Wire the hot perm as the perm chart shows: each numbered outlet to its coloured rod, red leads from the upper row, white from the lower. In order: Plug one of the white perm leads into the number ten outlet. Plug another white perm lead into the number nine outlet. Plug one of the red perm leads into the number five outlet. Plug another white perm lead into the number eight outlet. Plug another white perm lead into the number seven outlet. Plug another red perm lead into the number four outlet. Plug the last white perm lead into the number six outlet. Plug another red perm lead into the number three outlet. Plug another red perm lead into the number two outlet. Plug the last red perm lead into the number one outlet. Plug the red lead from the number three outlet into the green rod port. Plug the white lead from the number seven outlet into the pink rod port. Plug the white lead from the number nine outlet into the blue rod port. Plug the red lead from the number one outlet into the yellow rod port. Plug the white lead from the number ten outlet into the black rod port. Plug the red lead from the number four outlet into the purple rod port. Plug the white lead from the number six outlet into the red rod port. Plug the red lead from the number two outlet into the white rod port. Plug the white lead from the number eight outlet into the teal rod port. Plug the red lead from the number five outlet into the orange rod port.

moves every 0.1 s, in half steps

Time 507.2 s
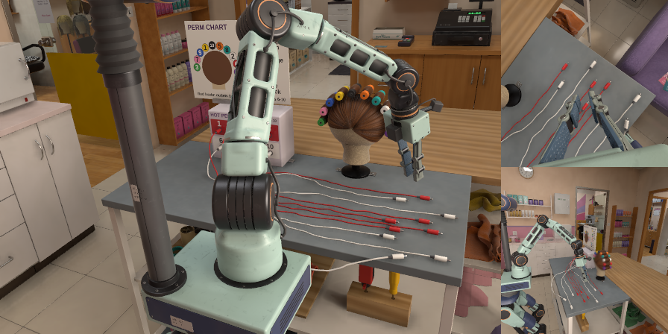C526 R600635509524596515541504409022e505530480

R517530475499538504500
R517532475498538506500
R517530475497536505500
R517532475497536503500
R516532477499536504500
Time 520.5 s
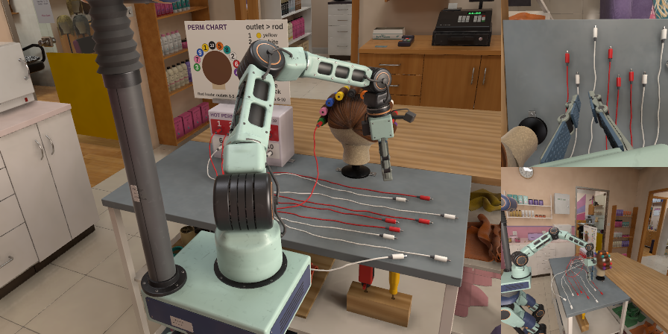C526 R593649538516599496477499403022e504559506

R545552495500530500500
R538546506500524500500
R526534511501514498500
R517524515502506499500
R508512510
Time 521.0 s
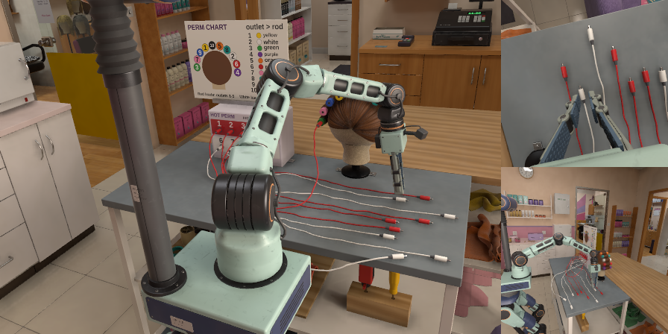C526 R602660540515599492459499409022e514570510

R503504505
R499500502
hold
hold
R502496501500492500500
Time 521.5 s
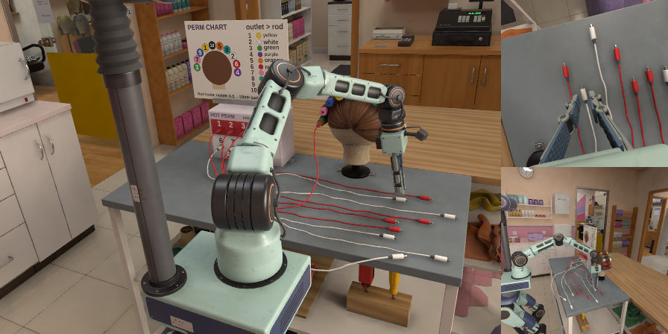C526 R602661540516599493460500408022e514570510

R504494501500484500500
R504498499500482500500
R504502499500486500500
hold
hold
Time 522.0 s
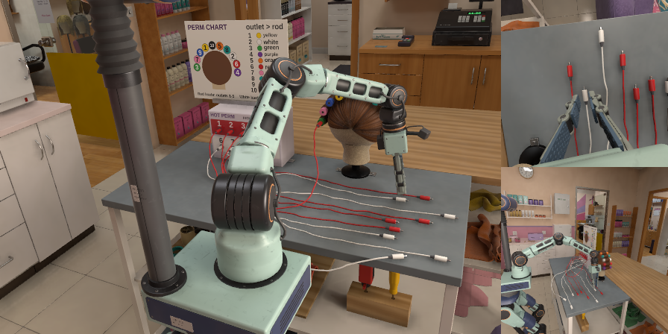C526 R603661540516598495471500404022e515569509

hold
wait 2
R496514501500508500500
R493526502500514500500
R493528502500516500500e495524511
R496522501500514500500
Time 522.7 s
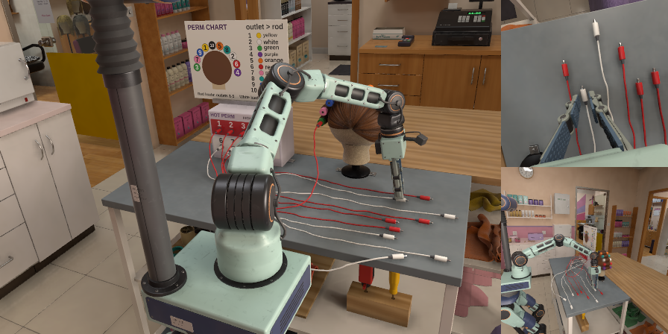C526 R602665540516599493462500408022e514572510

R498520499500510500500
R500520500
R500516500
R500510500
hold
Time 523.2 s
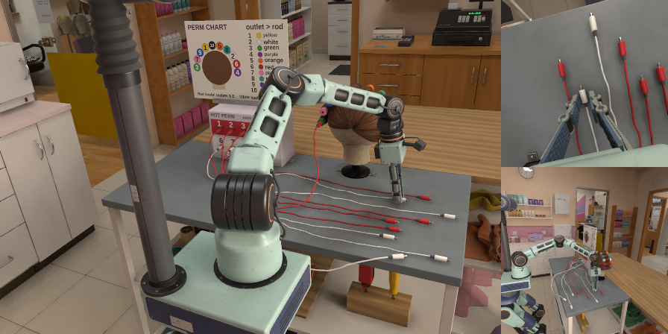C526 R602669540516599493459500409022e514575511

R500508500
R500506500500500500478
hold
hold
hold
hold
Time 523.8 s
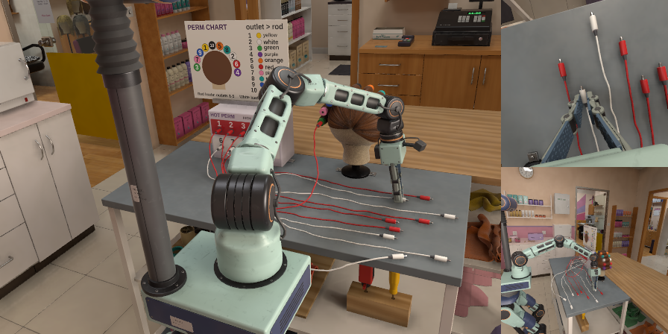C526 R602669541516599493459501409012e514574511

hold
hold
hold
R496480499498494499500
R489454501498486499500
R481436509500476500500
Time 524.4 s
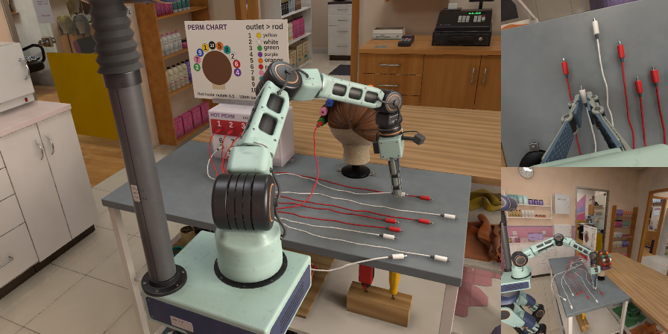C526 R600663541517598494466500406011e513571510

R474436514500468500500
R465442516499466502500e466458487
R458446520498466501500e464462488
R455450523498464499500e465458485
R450454524500464500500e463458482
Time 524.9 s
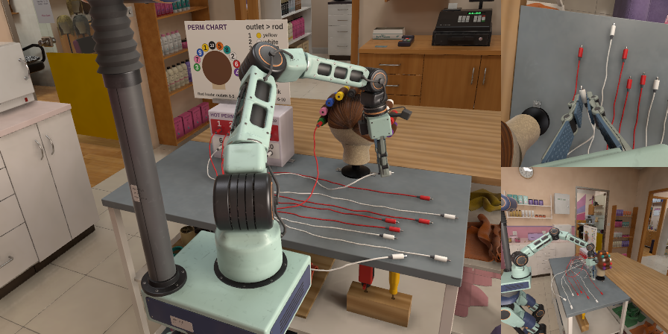C526 R590648546518598500498500400011e503558506

R448458524499464502500
R446460525499464502500
R446464525500464500500
R444464525500464500500
R441466526499464502500
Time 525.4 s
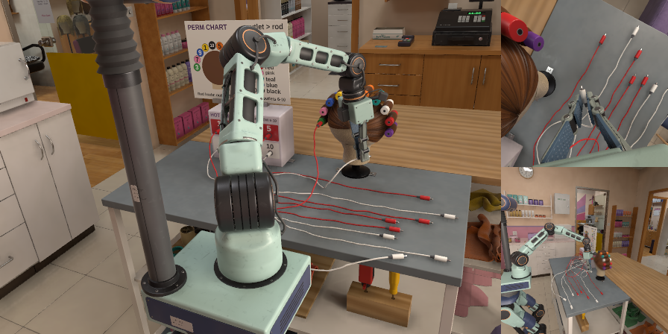C526 R574637553517598506532500405011e494548500

R441468526499464502500
R441470528499464502500e472478482
R441470528500464500500
R441472528500464500500
R440470525499464502500
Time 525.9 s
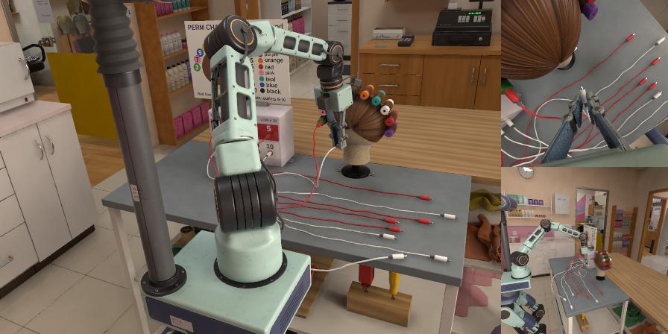C526 R560630559514598511560500420011e487541494

R439472527499464502500
R441472528500466500500
R441472526500466500500
R444472523499466502500
R451474522499470502500
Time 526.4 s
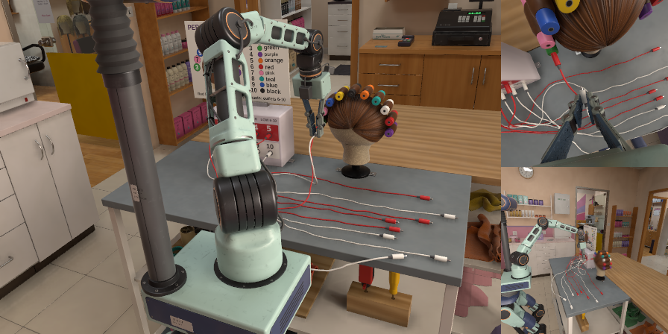C526 R542621567509599514584500446011e484536489

R462476519500476500500
R472478513500486500500
R484480506500494500500e493500496
R493488504e494502500
hold
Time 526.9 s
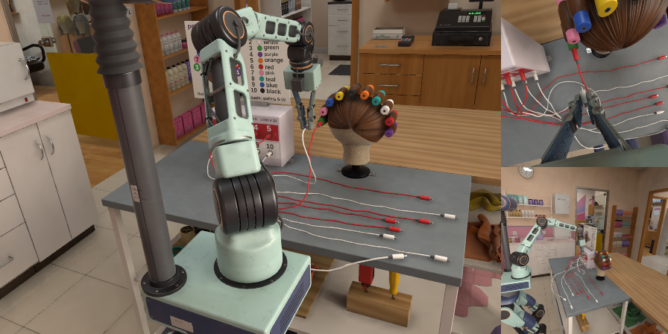C526 R537616569508599515589500455011e482535487

R500500500
hold
hold
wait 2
R519494522
R540488546
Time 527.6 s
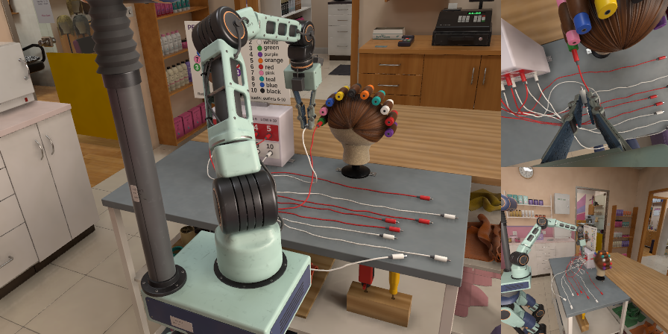C526 R538616571508598515589499455011e483536489

R544492559
R540494558
R530496549504498501500
R523500539
R516500527502500501500
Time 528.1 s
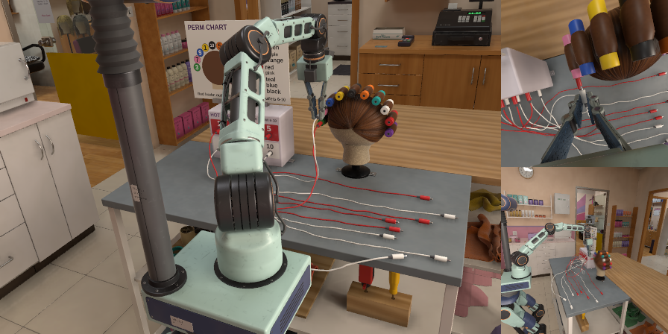C526 R548614585508599515590500455011e495548501

R509500519
R506500516
R507500514
R509500515502500499500
R508500517504500499500
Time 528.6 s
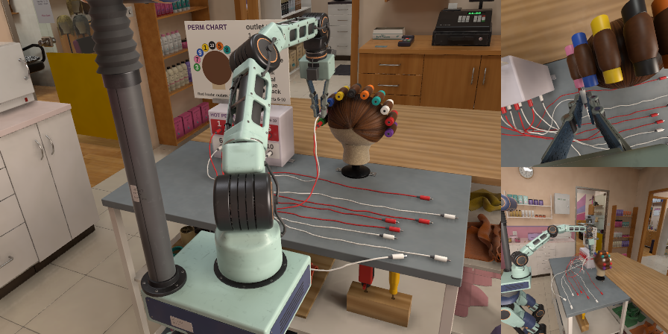C526 R549614589508599515589500455011e500553504

R509500519
R511500521505500497500
R511500520
hold
hold
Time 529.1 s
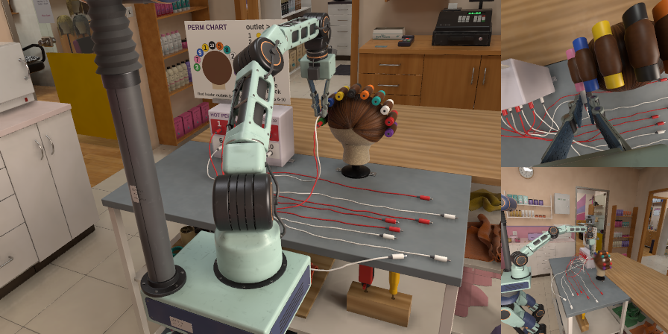C526 R550614590508599515589500455011e502555505

R504500507502500499500
R501500504500500500510
R501500502
hold
hold
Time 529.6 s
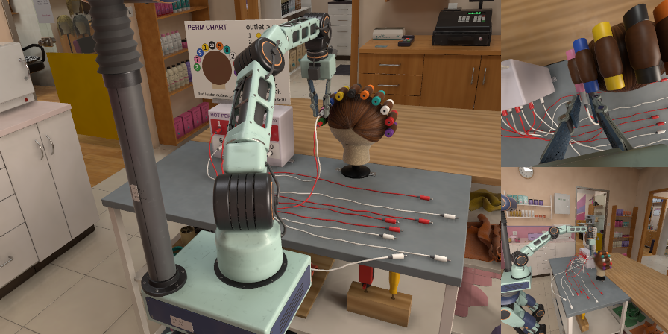C526 R550614591507599515589500455022e502555505

hold
hold
R497472489500502500500
R495446472500506500500
R501444442501518498500e462446465
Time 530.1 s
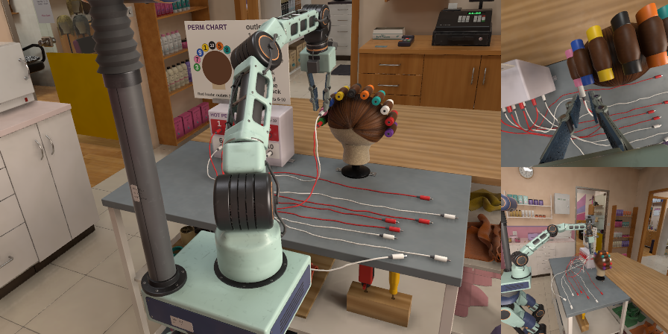C526 R550607586508598515588500452022e500551502

R514464415498530499500e450436454
R526490401498534499500e457440449
R538510396498536499500e465448452
R541524401498536499500
R543532402498536499500
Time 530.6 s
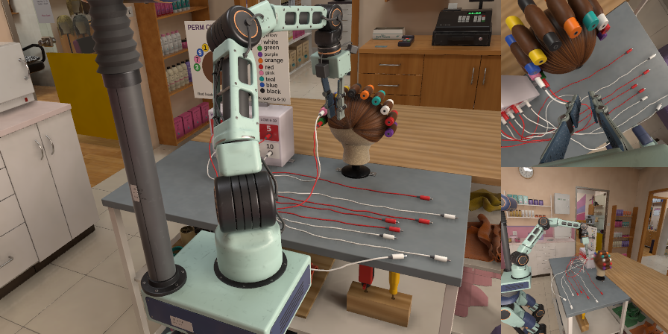C526 R559608559513598512567501426022e490536489

R544536402498536499500
R544538402498538499500
R544538404498536499500
R546540405498536499500e497494489
R545540408498536499500
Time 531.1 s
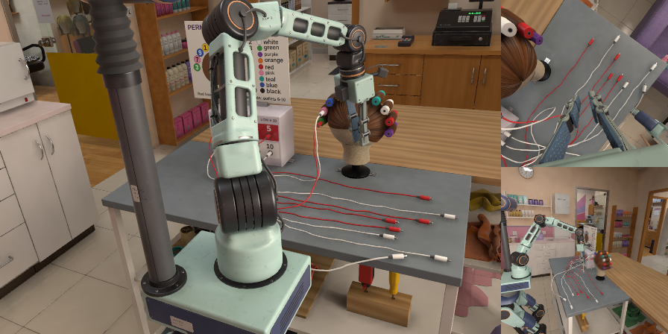C526 R571619533515599507538501407022e488530482

R544544410498536499500
R545546406499536498500
R545546406499536498500
R545546408498536499500
R546546411498534499500e528514520
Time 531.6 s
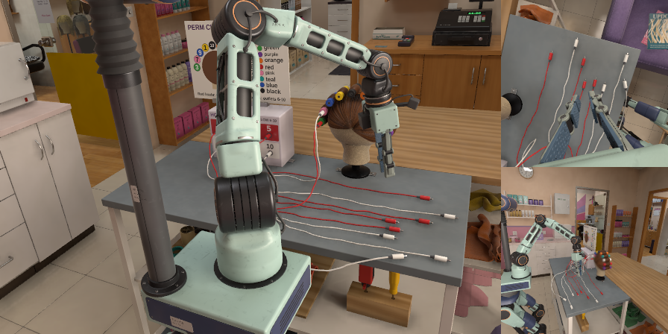C526 R583632508517599501504500400022e493530482

R546548411498534499500e531518523
R544550412500536500500e540520521
R544552412500536500500
R544556412498536499500
R543558414499536498500
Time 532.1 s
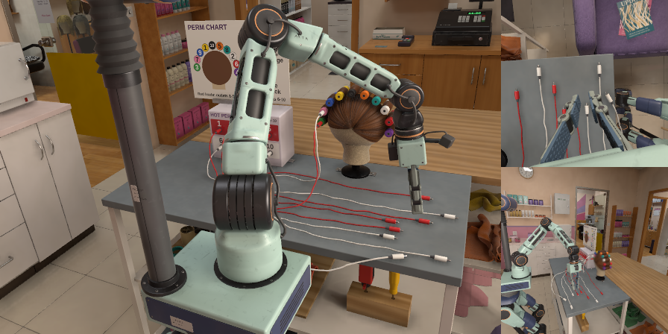C526 R594644486516599495474500403022e505536488

R542558418501534498500
R535556431500530500500
R526550447500522500500
R517540465501514498500
R509530480
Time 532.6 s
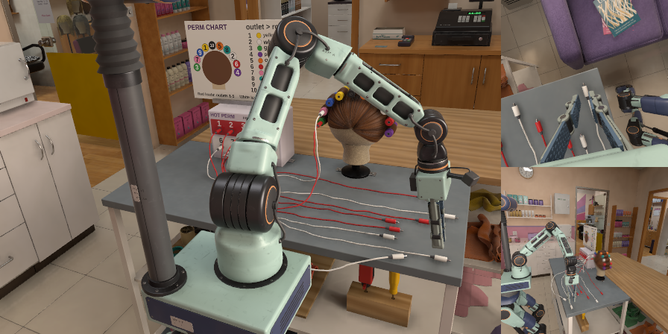C526 R604659469515599492451500413022e520544490

R504516493498502499500
hold
R499500502
hold
hold
hold
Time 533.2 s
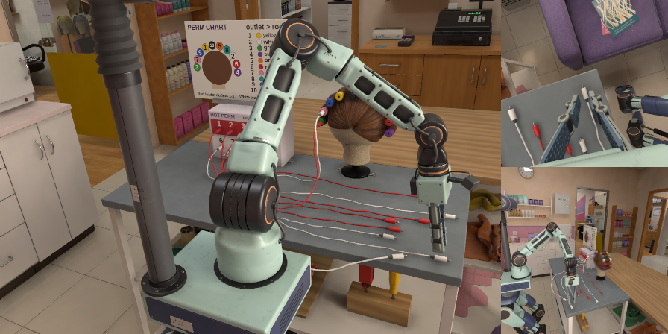C526 R604661468515598491450499413022e521545491

R498512499502498501500
R496524499502496501500e510508503
R497528497500496500500
R498526499500496500500
R500522500
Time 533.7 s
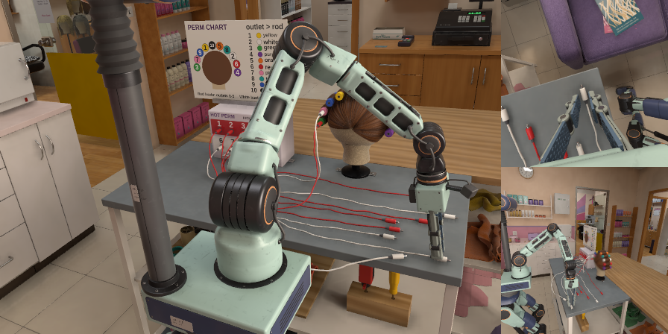C526 R603666468515599492453500412022e524547491

R498516499500498500500
R498512499
R500510500
hold
hold
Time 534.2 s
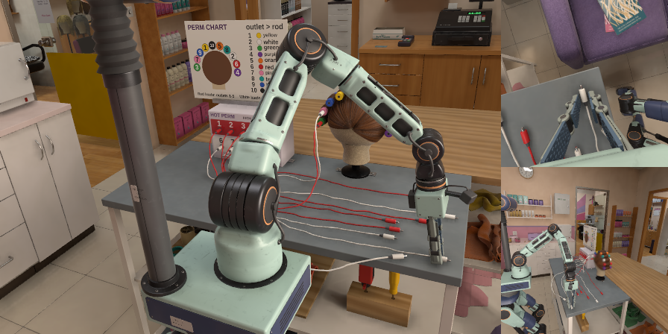C526 R603669468515599492454500411022e525548492

R500502500500500500478
hold
hold
hold
hold
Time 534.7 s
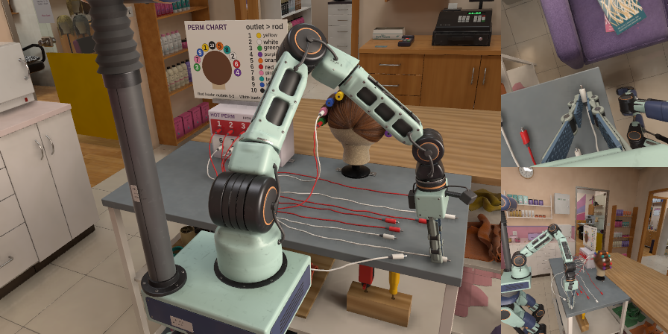C526 R603669468515599492454500411012e525548491

hold
R496472507500494500500
R492442516500488500500
R479424534500478500500
R470422552500468500500
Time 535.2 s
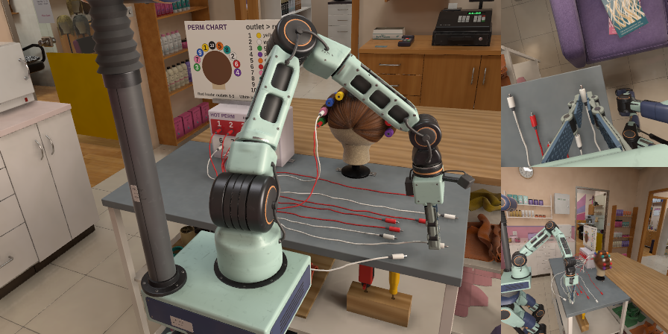C526 R601659472516598494463501407012e518541489

R462428565498464499500e430460484
R456436571498462499500e430466484
R453444577499462502500e437470479
R452448580499462502500
R449454582500462500500
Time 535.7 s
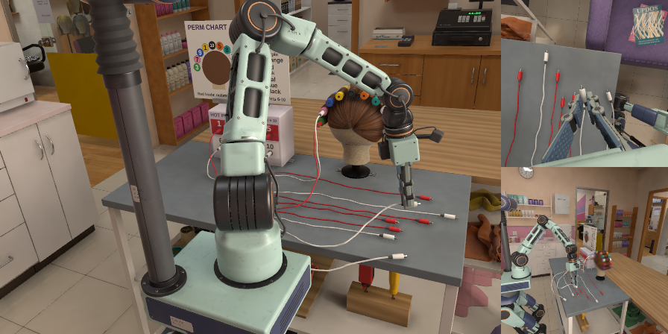C526 R588642491518598499497500400012e500531482

R447456583500462500500
R449460584499464502500
R448462586499464502500
R446464587501462502500
R447466585502462501500e475494491
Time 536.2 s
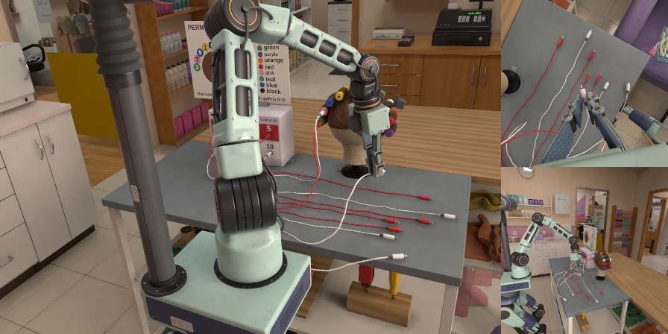C526 R575632512517598504529499404012e490527477

R447466585502462501500
R444468587499462502500
R446468587500462500500
R445468589502464501500
R444468587501464502500
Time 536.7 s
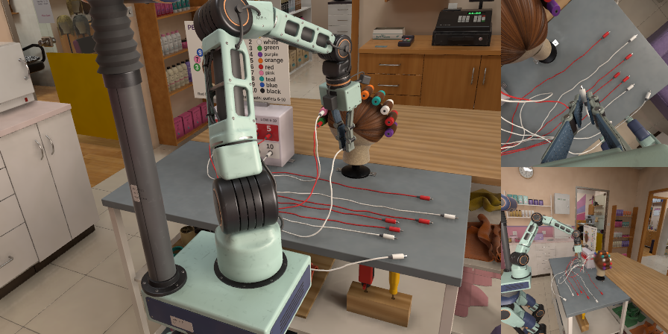C526 R560622536514598510561499421012e485527477

R447470585499462502500
R447470585500462500500e494516523
R447468583502464501500e496518524
R454468573502468501500e501516521
R464472557501476502500e504512518
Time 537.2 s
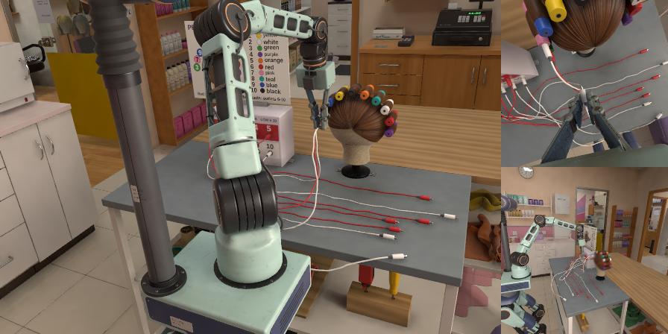C526 R546613559510599514584499446012e485531483

R478474538501486502500
R486478521502492501500
R494488509
hold
hold
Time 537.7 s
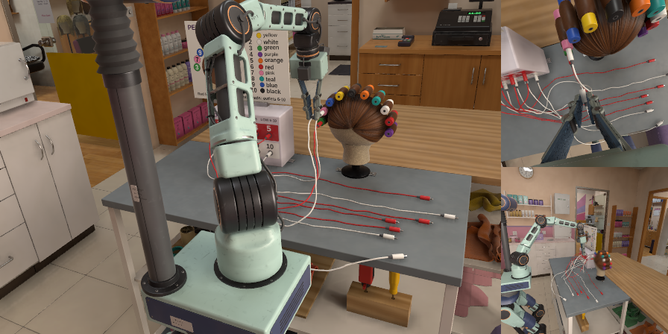C526 R541608566508598516589500455012e485532484

hold
hold
hold
hold
R521494524
R540488546
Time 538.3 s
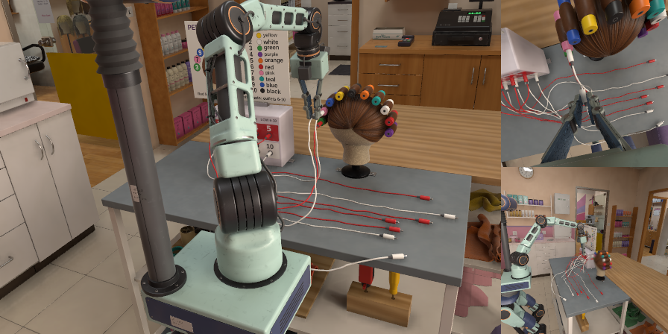C526 R543607568508598516589500455012e486534486

R547492558
R540494558
R530498549502500501500
R523500539
R516500527
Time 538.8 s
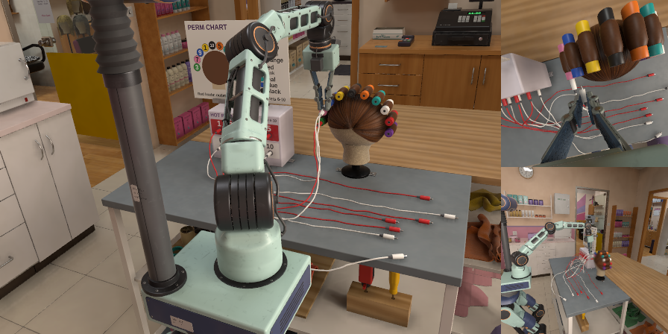C526 R552606581508599515589499455012e499547499

R509500519
R506500516
R509500515
R509502515502500501500
R509500515504500499500
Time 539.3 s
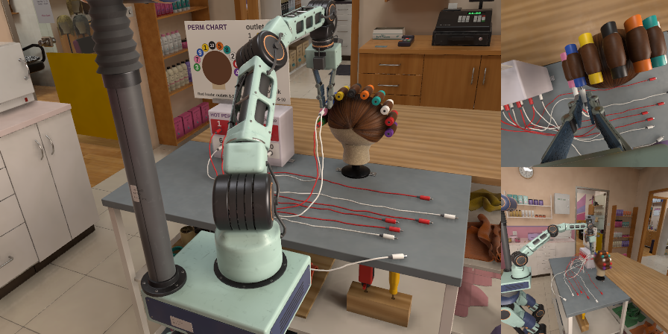C526 R554606586507599515589500455012e504552502

R509500519
R511500521
R511500520
hold
hold
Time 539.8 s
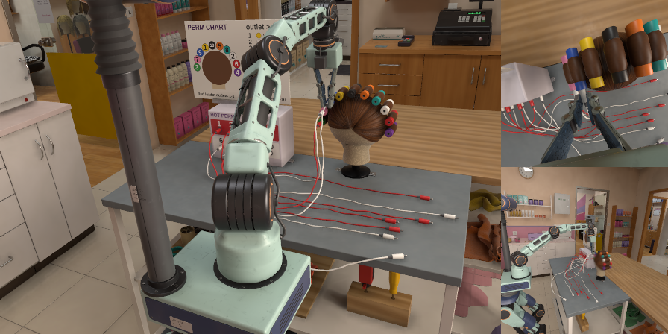C526 R555606588507599515590500455012e506554503

hold
hold
hold
R504500507
R501500502501500498510
hold
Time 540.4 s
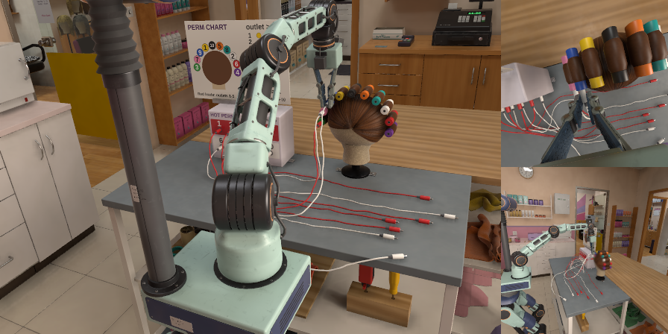C526 R555606588508599515590500455013e506554503

hold
hold
hold
hold
R495472488500504500500
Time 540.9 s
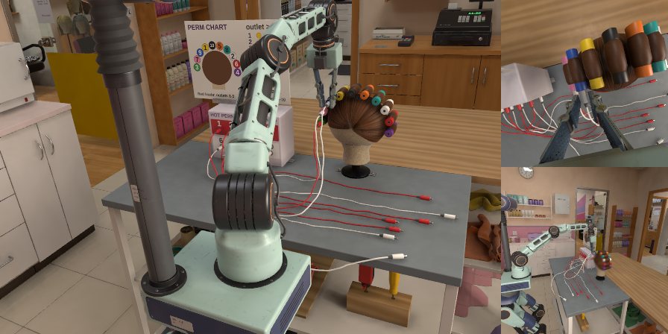C526 R555606588508598515589500455022e506553503

R492446475500508500500
R497446450500520500500
R508468430500532500500e451442460
R515498419500536500500
R522524417498538499500
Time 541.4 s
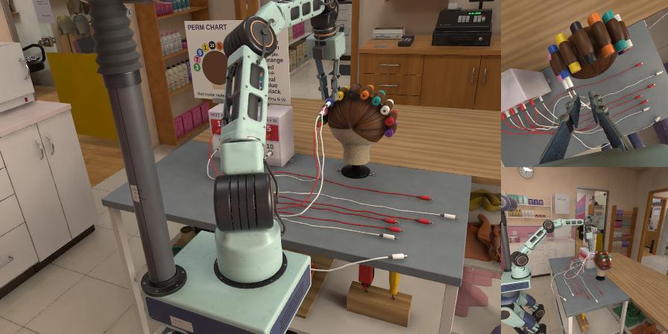C526 R556597573511598514578501437022e496541494

R526540418498538499500
R527544422498538499500
R528548425498538499500
R530552425498538499500
R530552427498538499500e483496495
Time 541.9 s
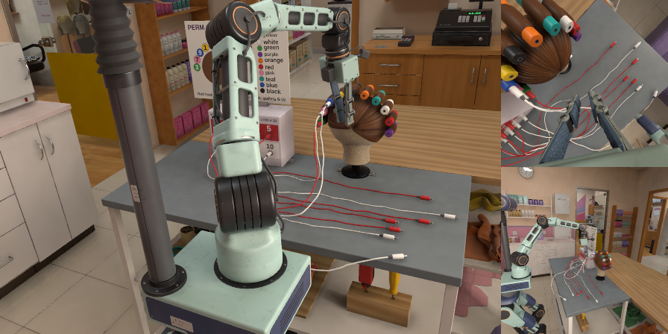C526 R564610552515598509550501413022e489533486

R529552429498538499500
R529556431498538499500
R530556432498538499500
R530558432498538499500
R530558433498538499500
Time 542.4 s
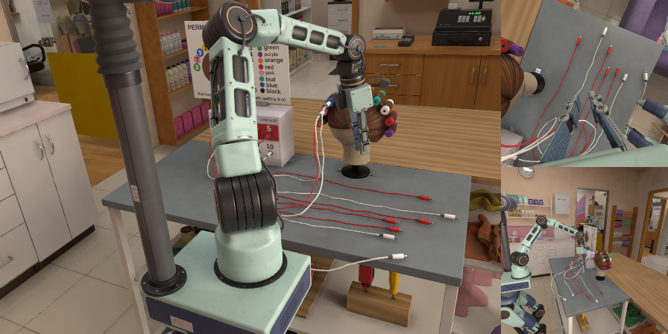C526 R571624534517599504519500402022e488534486

R530560432498538499500
R530562433501538498500
R529564435501538498500
R529564437500538500500e517528529
R528564439500536500500
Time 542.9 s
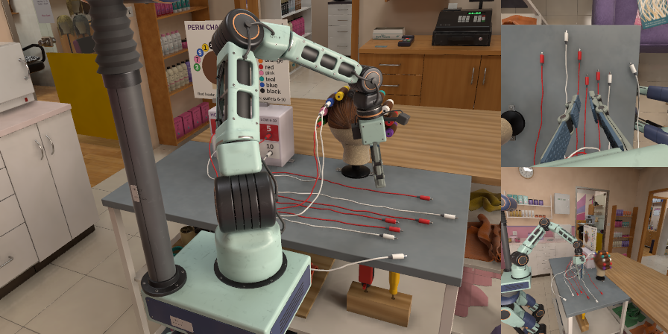C526 R580643514517599497479500402022e492539492

R525566443498536499500
R522564450498532499500
R518558461500526500500
R511544474500516500500
R506532487
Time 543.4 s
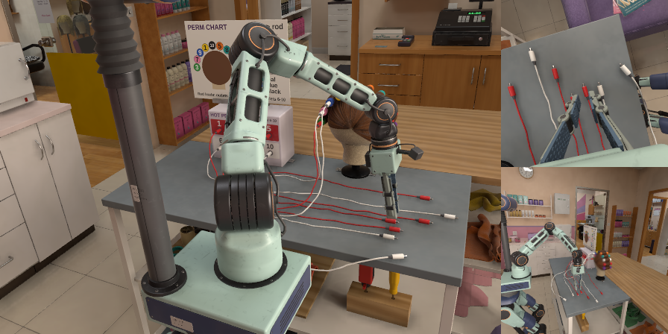C526 R586659502515599492454500411022e500547499

R502518494501502498500
hold
hold
hold
hold
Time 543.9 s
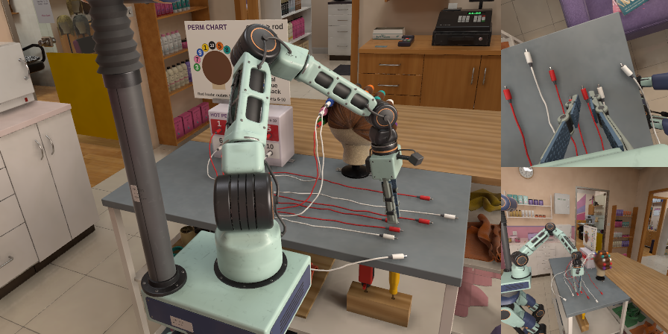C526 R586661502516598492453500412022e500547499

R498512501500498500500
R496526501500496500500
R498530499499496502500
R500524500500496500500
R500520500
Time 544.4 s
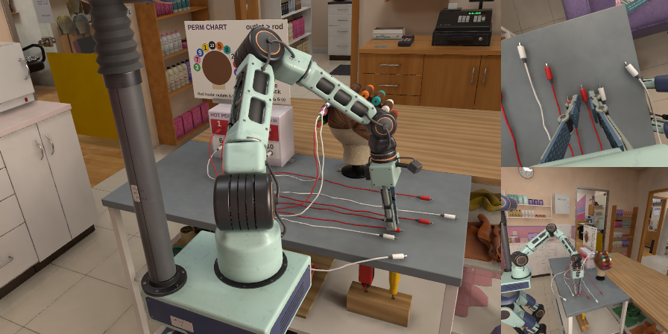C526 R585667502516598492456500410022e502549500

R498518499
R500514500
R500508500
R500504500
Re498506506
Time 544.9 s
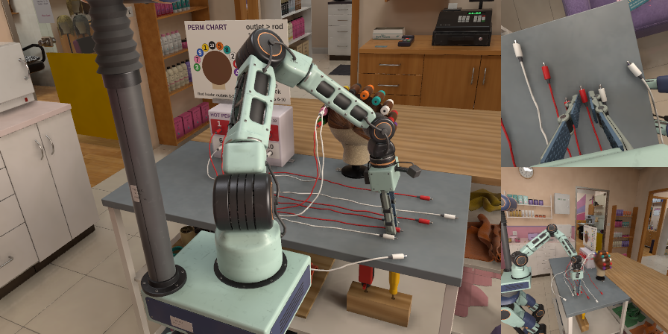C526 R585669502516598493456500410022e503550501

hold
R500502500499500502478
hold
hold
hold
